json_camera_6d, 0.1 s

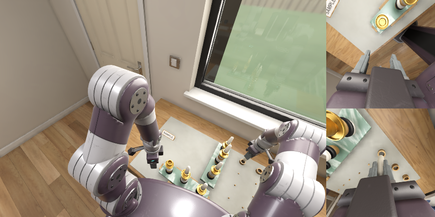R 517 287 803, 0 67 74, 93 -27 24, 18. L -46 252 658, -1 68 74, 5 73 -68, 60. Base. Camera 903, 0 -67 -74
{"right": {"position": [0.517, 0.287, 0.803], "rotation": [-0.363, -0.687, 0.629, 0.932, -0.269, 0.244], "gripper": 0.018}, "left": {"position": [-0.046, 0.252, 0.658], "rotation": [0.999, -0.032, 0.039, 0.050, 0.735, -0.677], "gripper": 0.060}, "base": [0.000, 0.000, 0.000]}

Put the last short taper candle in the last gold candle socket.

{"right": {"position": [0.495, 0.259, 0.761], "rotation": [-0.372, -0.685, 0.627, 0.928, -0.274, 0.251], "gripper": 0.001}, "left": {"position": [-0.074, 0.225, 0.636], "rotation": [0.982, -0.139, 0.127, 0.188, 0.721, -0.667], "gripper": 0.060}, "base": [0.000, 0.000, 0.000]}
